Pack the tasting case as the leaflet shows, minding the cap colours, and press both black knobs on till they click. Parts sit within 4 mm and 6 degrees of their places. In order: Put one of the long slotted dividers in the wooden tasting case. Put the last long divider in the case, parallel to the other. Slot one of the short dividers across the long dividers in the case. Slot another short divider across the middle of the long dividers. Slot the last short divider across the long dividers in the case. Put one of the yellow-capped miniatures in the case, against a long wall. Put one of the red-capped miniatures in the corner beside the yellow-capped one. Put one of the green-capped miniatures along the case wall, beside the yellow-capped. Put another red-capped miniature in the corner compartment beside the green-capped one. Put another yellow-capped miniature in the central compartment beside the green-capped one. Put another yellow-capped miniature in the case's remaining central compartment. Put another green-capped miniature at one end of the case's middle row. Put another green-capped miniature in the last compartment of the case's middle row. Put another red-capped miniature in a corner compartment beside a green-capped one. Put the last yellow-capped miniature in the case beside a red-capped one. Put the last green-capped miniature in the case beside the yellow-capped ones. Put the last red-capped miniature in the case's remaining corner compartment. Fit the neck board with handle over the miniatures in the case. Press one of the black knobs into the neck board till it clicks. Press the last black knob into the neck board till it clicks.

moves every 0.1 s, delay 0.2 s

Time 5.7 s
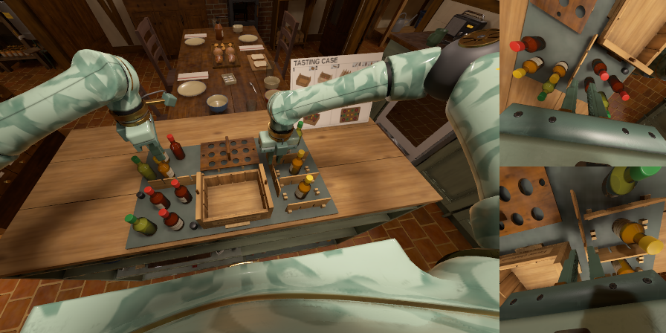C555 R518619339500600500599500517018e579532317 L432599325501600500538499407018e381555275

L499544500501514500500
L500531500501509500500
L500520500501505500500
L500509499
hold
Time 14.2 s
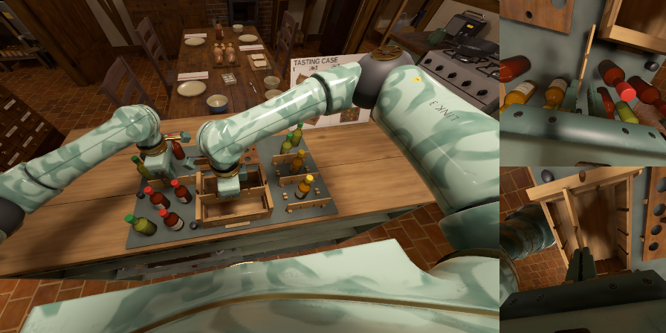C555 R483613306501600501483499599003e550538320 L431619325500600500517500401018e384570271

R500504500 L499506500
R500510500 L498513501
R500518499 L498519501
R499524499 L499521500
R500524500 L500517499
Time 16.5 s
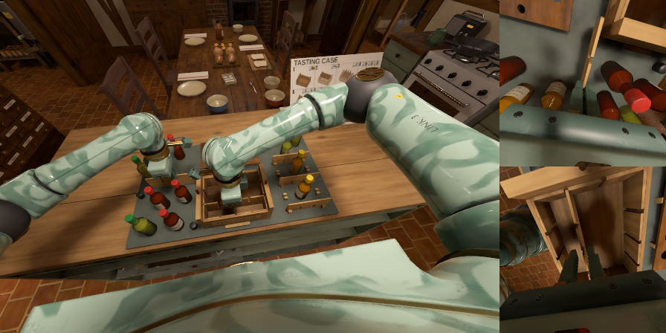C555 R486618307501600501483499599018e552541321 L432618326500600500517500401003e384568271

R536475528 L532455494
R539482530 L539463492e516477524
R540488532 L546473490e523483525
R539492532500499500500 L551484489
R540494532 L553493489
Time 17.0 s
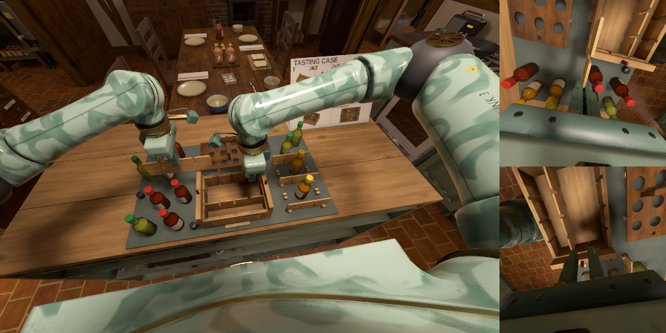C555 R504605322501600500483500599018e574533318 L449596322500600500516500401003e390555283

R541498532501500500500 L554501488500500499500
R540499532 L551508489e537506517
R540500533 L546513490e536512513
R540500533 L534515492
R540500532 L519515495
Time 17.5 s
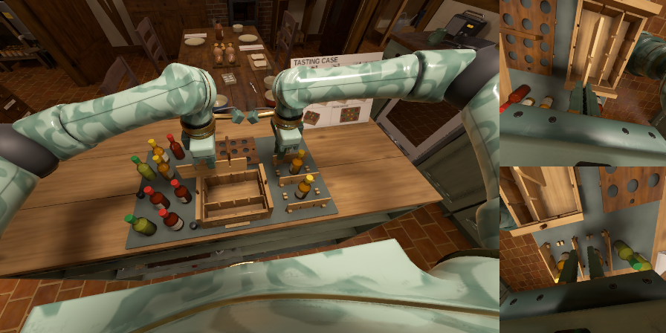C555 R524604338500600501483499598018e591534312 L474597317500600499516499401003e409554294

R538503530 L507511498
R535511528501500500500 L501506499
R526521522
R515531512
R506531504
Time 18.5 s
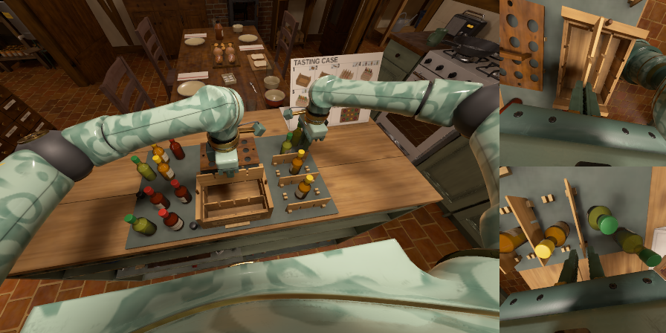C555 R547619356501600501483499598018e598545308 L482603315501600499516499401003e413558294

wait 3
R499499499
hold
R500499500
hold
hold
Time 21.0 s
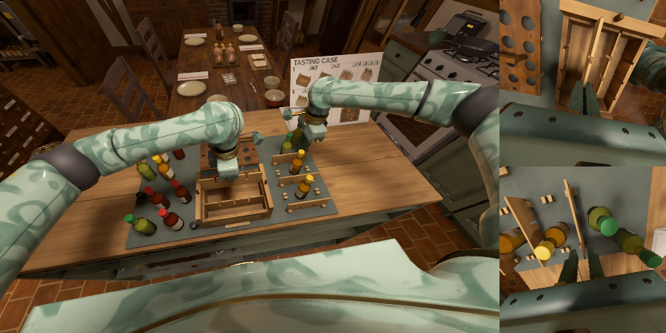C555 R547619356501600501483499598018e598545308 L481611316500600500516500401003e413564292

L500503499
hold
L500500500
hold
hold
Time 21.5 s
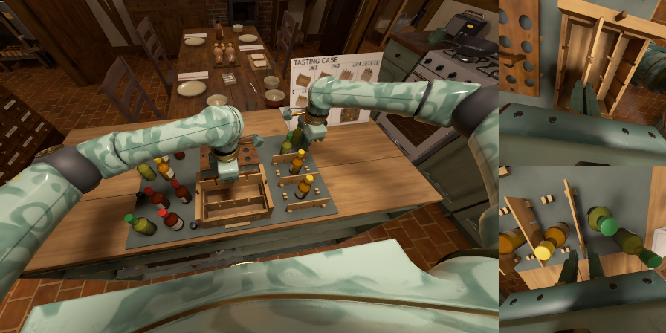C555 R547619356501600501483499598018e598545308 L481613316500600500517500401003e413565292

R501506499 L500504499
R503513499499500501500 L500510499e501511496
R503519499 L500519499e502517493
R501521499 L500525499e503520491
R500516499 L500524499
R500510499500500500482 L500520499
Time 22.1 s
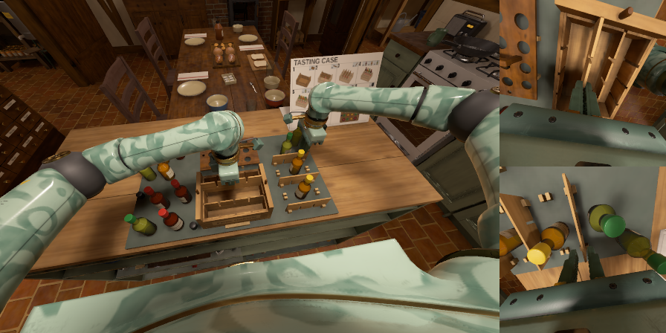C555 R548625356500600500483500598018e597549308 L481619316500600500517500401003e414571289

L500513499
L500508499
hold
L500501500
hold
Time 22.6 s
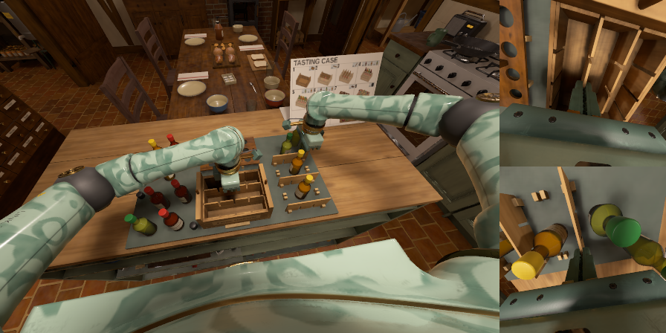C555 R548629356500600500483500598003e597550308 L481628316500600501517501401003e415576287

R500502500
hold
hold
R500492499 L500500499500500500515
R500481499500501500500
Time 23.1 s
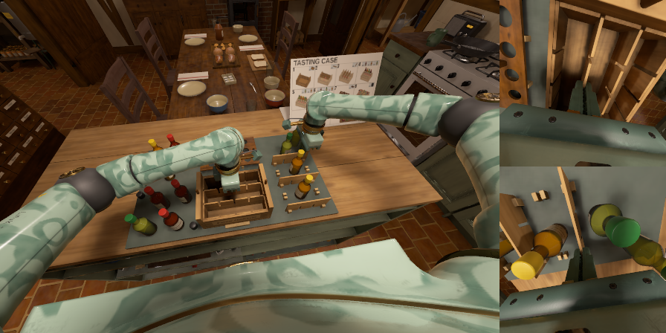C555 R548629356500600500483500599003e596550308 L481628316500600501517501401003e415576287

R499464498500505500500
R496453496500510500500 L500498500
R491449492500515500500 L500489500
R486451488499517500500 L498478501500499500500
R480457484499518500500 L491468504500493500500
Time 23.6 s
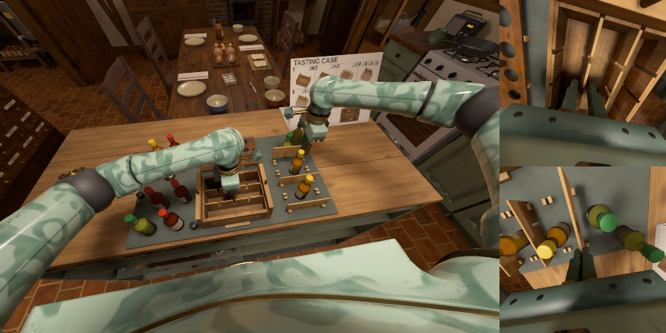C555 R547613355500600501493499600003e600540307 L481627316500600500517500401018e415575288

R475462481499518499500 L484463508500486500500
R471471477499518499500 L476468512499482500500
R468480475499518500500e486477507 L471475515499481500516
R467489474499518500500 L470482516500481500500
R467495473499518500500 L470486516500481501500
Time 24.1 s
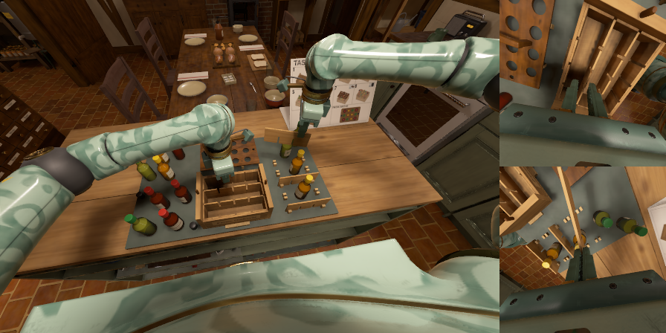C555 R532592344500600501530499595003e595527309 L471610321500600500540500409027e406561291

R467499473499518501500 L470489515500481501500e483490494
R467500473499518501500 L470491515500482500500e484493493
R466500473499518500500 L470494515500481500500e485493493
R466499474500518500500 L470495515500481500500e487493494
R467500473500518500500 L470497515500481500500
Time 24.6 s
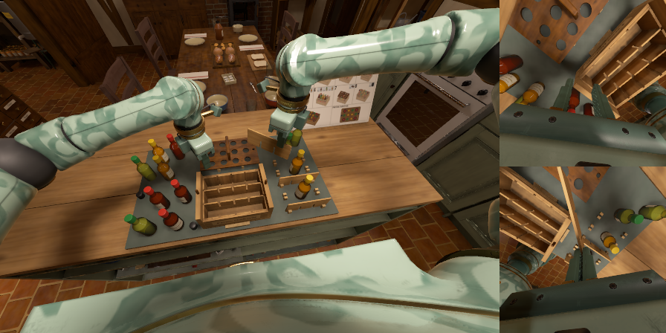C555 R516591331500600500558500582003e582520314 L456604329500600500567500426034e397556288

R467501473500518500500 L471498515500482500500
R466503473500518500500 L471498515500481501500
R466505473500518501500 L471499515500481501500
R465508472500518501500 L470500515501482500500
R465511472500518500500 L470500515501482500500
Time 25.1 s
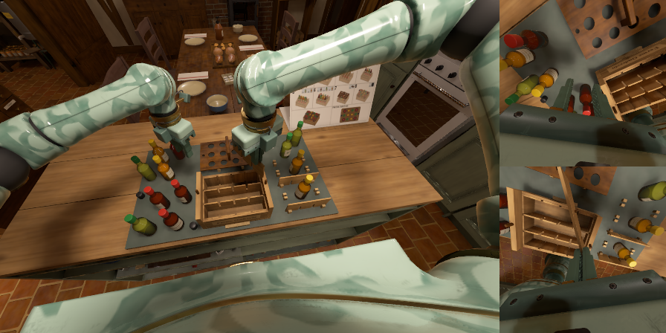C555 R497593317501600501582499558003e563514317 L441603337500600499589500454034e391553285

R464515471500518500500 L469500515500481500500
R464519471500518501500 L468501516500481500500
R469525476500516501500 L467501517501481501500
R477528482500513501500 L466501518501481501500
R487523489500508501500 L466501518500483501500
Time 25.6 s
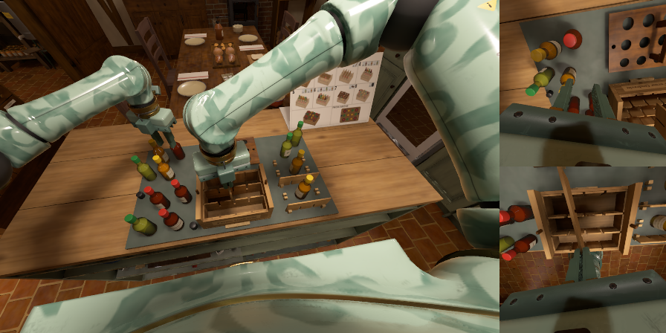C555 R478601302501600502596499527003e538515315 L424603346501600499599499488034e389551283

R495516495 L468502517500485500500
R500508499500501500500 L476503512501489500500
L485503508501493501500
L493501503
R500499500
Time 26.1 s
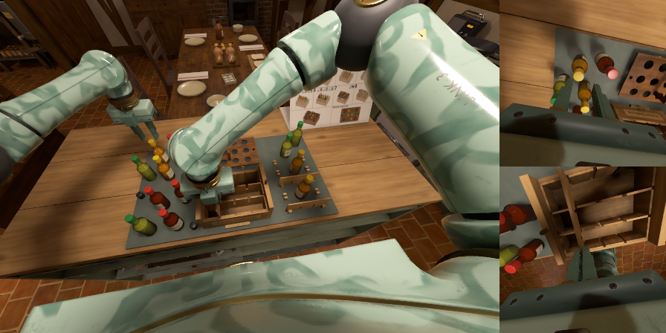C555 R473610298501600501599499517003e532519315 L407605354501600500599499516034e390551284

hold
L501500500
hold
hold
hold
R501500500
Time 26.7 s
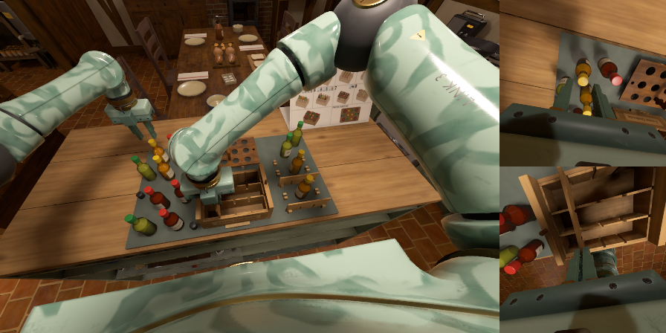C555 R473610298501600501599499517003e532519315 L407605355500600500599500517034e390551284

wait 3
R499500502500500501500
R499501505
R499501504
R500502501
R500503499
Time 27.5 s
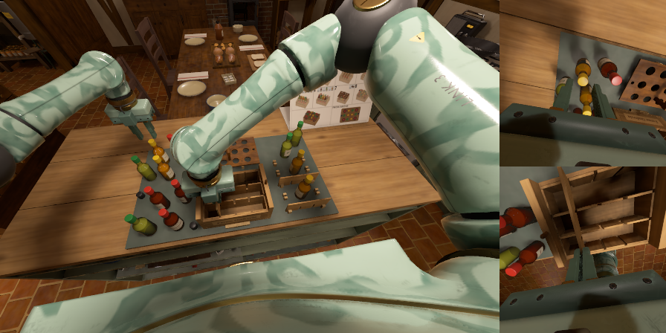C555 R473611300500600501599500517003e533520315 L407605355500600500599500517034e390551284

R500503499
R500503499
R500503499
R500502499
hold
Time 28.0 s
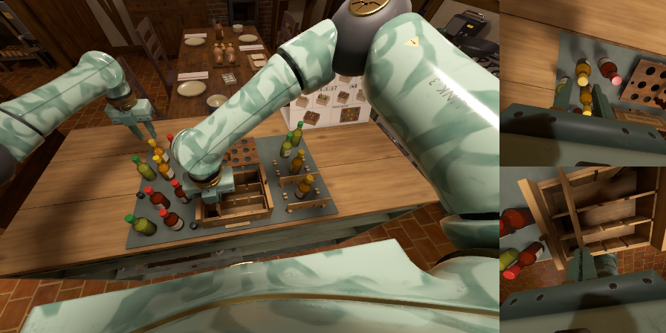C555 R473613300500600501599500517003e532521315 L407605355500600500599500517034e390551284

hold
R500504500
R500510500
R500518500
R500524499
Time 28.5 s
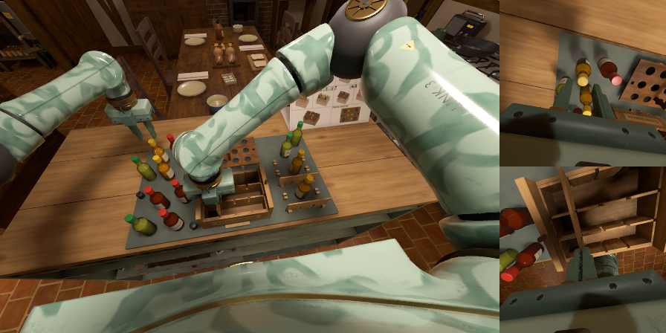C555 R473615300500600501598500517003e532523315 L407605355500600500599500517034e390551284

R500524499
R501520500e499520502
R500514500e499514501
R500508499
R500503499
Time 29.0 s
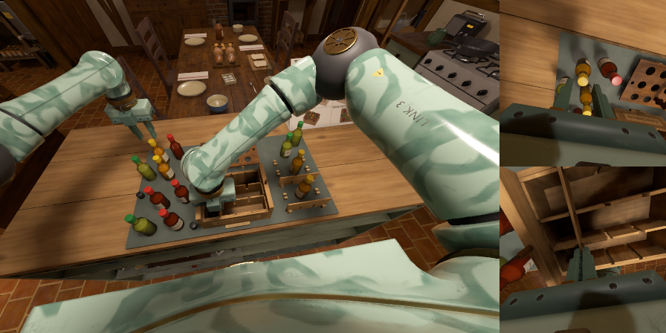C555 R473627300500600501599499517003e530532316 L407605355500600500599500517034e390551284

hold
hold
hold
R500500500500500500500
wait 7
R500500500500500500515
hold
hold
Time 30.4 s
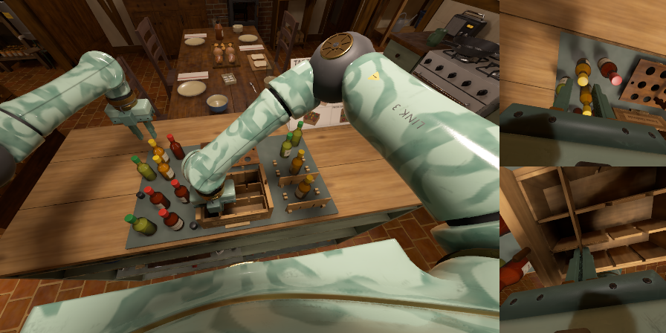C555 R472627300500600502599499517006e530532316 L407605355500600500599500517034e390551284

hold
R500497499
R501489499
R503480500499498500500
R511472504499491500500
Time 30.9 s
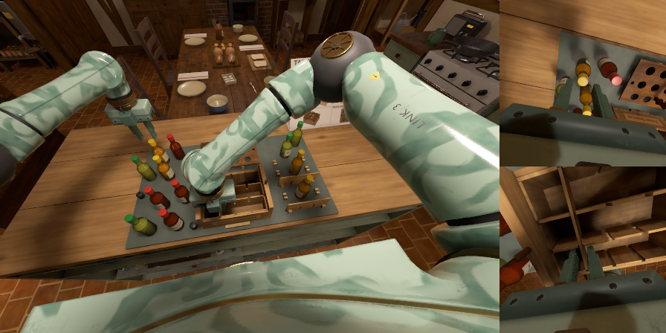C555 R473625300500600502599499517018e530530316 L407605355500600500599500517034e391551284

R520468509500485500500
R527473512500482500500
R530481513500481500495
R531487513500481500500
R531490513500481500500
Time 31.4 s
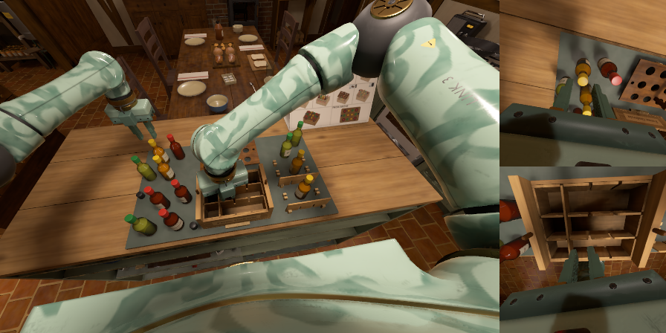C555 R483611305500600501591500542013e545522318 L407605355500600500599500517034e390551284

R531492513500481499500
R530494513500481499500
R529496513500481499500
R529498512500481499500
R529499512500481500500
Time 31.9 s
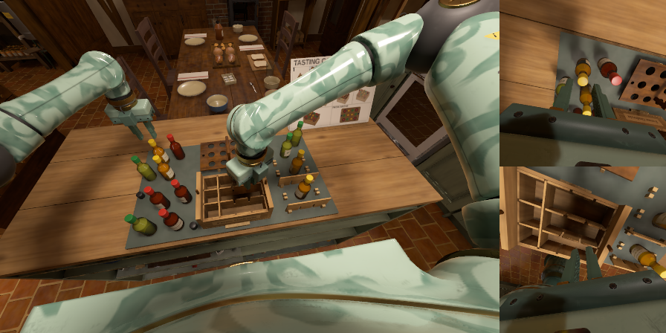C555 R500607312500600501570500571013e565522319 L407605355500600500599500517034e390551284

R528499512500481500500
R529499513500481499500
R529500513500481499500
R529500513501481500500
R529500513501481500500
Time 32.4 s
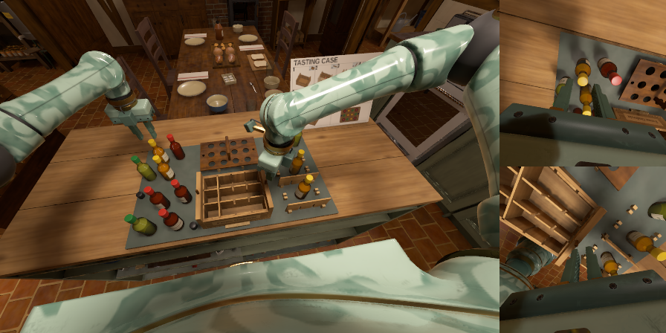C555 R516607319500600500540500592013e582525315 L407605355500600500599500517034e390551284

R530501513500481499500
R531502514500482499500
R532505515501481500500
R531510514501481500500
R525518510501483499500
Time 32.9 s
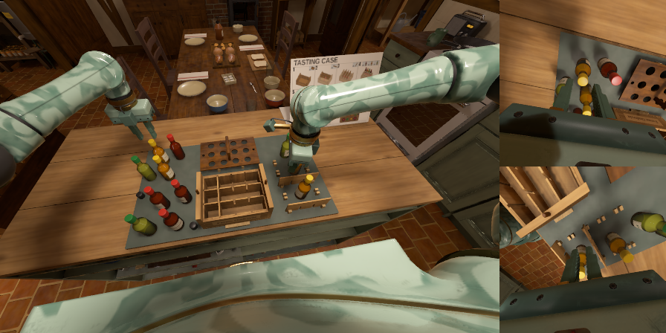C555 R534609327500600501502499600013e598530308 L407605355500600500599500517034e390551284

R517523507501486499500
R508521504500490500500
R502515501500495500500
R500507499
R500502499
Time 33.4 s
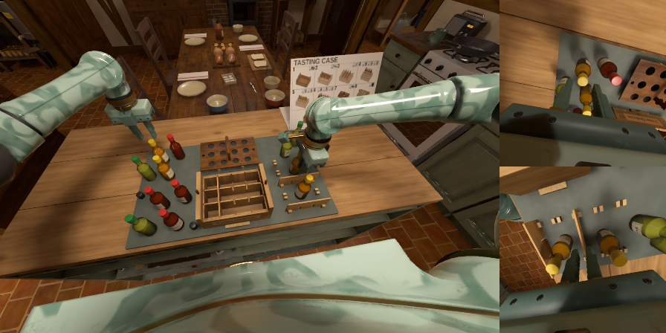C555 R540618330501600501483500599013e603537305 L407605355500600500599500517034e390551284

hold
hold
R501506500500500501500
R502513500499500501500
R502519500
R501522499
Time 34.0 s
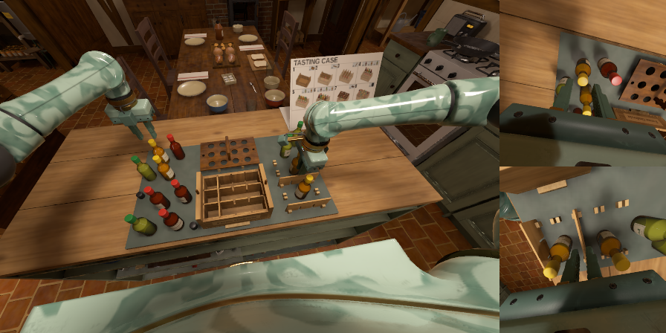C555 R541621330500600501483499599013e603539305 L407605355500600500599500517034e390551284

R500517499
R500510499
hold
hold
R500500500
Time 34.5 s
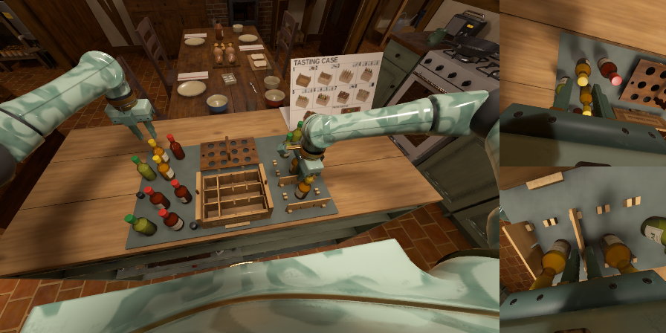C555 R541630330500600500483500599013e601543306 L407605355500600500599500517034e390551284

R500500500500500500487
hold
hold
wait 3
R500489499
R500477499500501500500
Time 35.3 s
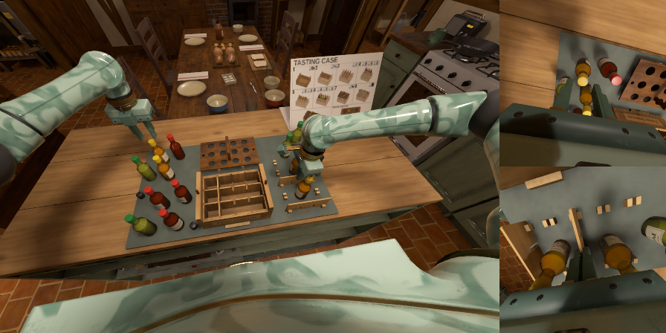C555 R541630330500600500483500599003e601543306 L407605355500600500599500517034e390551284

R499466499500507500500
R497458499500514500500
R494458498500517500500
R491461497499519499500
R487465496499519499500
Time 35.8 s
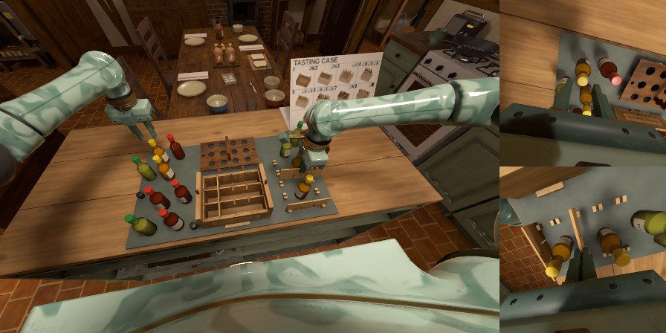C555 R540614330499600501497499600003e604534304 L406605355500600500599500517034e390551284

R483469494499519500500
R480474493500520500500
R477480492500519500500e479479509
R473488491499519500500e475481511
R470494490499519500500
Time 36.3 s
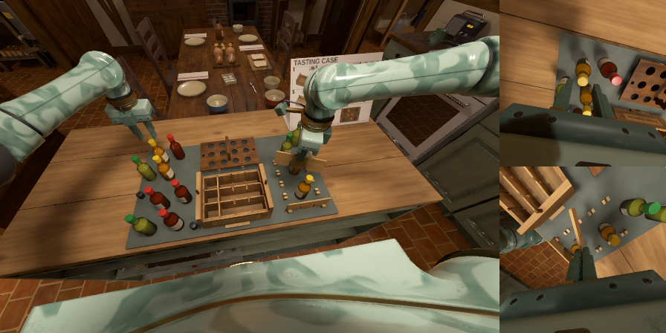C555 R530596326500600501536499593003e597522307 L407605355500600500599500517034e390551284

R470498490500519500500
R470499490500519501500
R470499490500519501500
R470500491500519500500
R469501490500519500500
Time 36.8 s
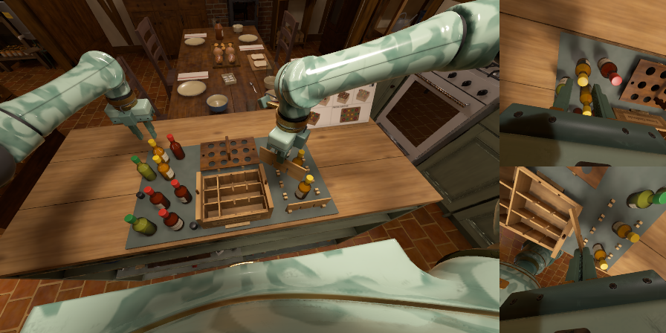C555 R515595322500600501564500577003e581515313 L407605355500600500599500517034e390551284

R469503490500519500500
R469505490500519500500
R469507489500519501500
R468511489500518501500
R468515490501518500500
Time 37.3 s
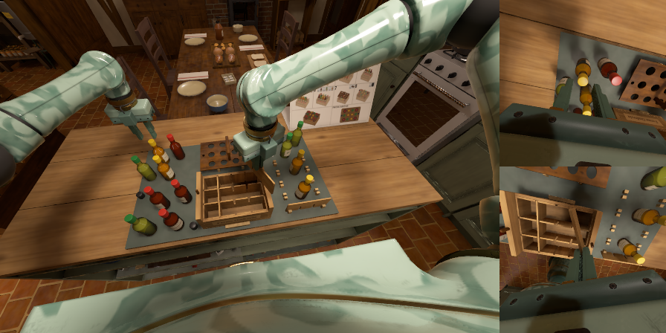C555 R498597317501600501587499549003e562512316 L407605355500600500599500517034e390551284

R472521491501518500500
R477524492500516500500
R486521495500510501500
R495516498500505501500
R500508499
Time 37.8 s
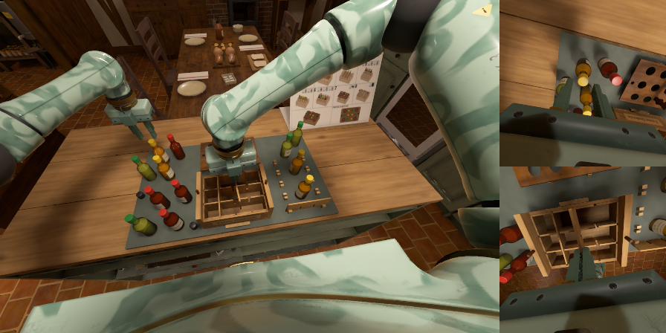C555 R484607312501600501598499520003e544516317 L407605355500600500599500517034e391551284

hold
R500500499
hold
hold
R501499500498500500500
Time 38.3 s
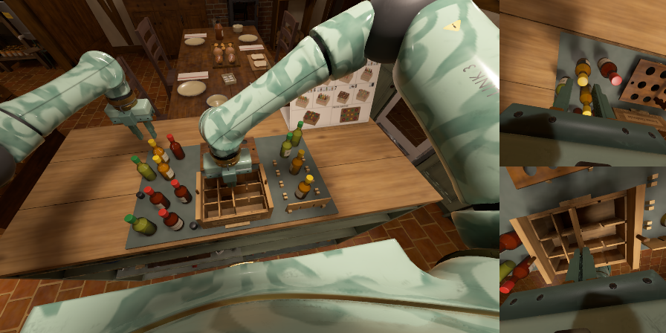C555 R483610312500600501599499517003e544517317 L407605355500600500599500517034e390551284

R501499499496501499500
R501499499496501499500
R500499499497500499500
hold
hold
